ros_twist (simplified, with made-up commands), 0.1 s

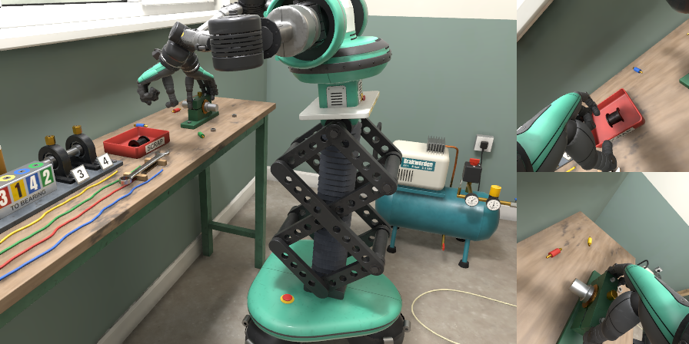R 470 -15 872, -1 -4 -100, 0 -100 4, 96, tips 15 -9 123, 21 113 120, 5 111 125, -12 104 122, -29 104 103. L 438 268 923, 1 0 -100, -100 0 -1, 30, tips 16 -16 107, 16 -78 107, 6 -44 74, -10 -40 66, -21 -39 59. Base. Camera -218 1233 1227, 32 -86 -40, -94 -35 1

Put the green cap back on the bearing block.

right_twist: {linear: {x: 0.000, y: 0.000, z: 0.000}, angular: {x: 0.00, y: 0.00, z: 0.00}}
right_gripper: {position: 0.090}
right_thumb: {thumb_x: 0.000, thumb_y: 0.000, thumb_z: 0.000}
right_index: {index_x: 0.000, index_y: 0.000, index_z: 0.000}
right_middle: {middle_x: 0.000, middle_y: 0.000, middle_z: 0.000}
right_ring: {ring_x: 0.000, ring_y: 0.000, ring_z: 0.000}
right_little: {little_x: 0.000, little_y: 0.000, little_z: 0.000}
left_twist: {linear: {x: 0.000, y: 0.000, z: 0.000}, angular: {x: 0.00, y: 0.00, z: 0.00}}
left_gripper: {position: 0.030}
left_thumb: {thumb_x: 0.000, thumb_y: 0.000, thumb_z: 0.000}
left_index: {index_x: 0.000, index_y: 0.000, index_z: 0.000}
left_middle: {middle_x: 0.000, middle_y: 0.000, middle_z: 0.000}
left_ring: {ring_x: 0.000, ring_y: 0.000, ring_z: 0.000}
left_little: {little_x: 0.000, little_y: 0.000, little_z: 0.000}
cmd_vel: {linear: {x: 0.000, y: 0.000}, angular: {z: 0.00}}
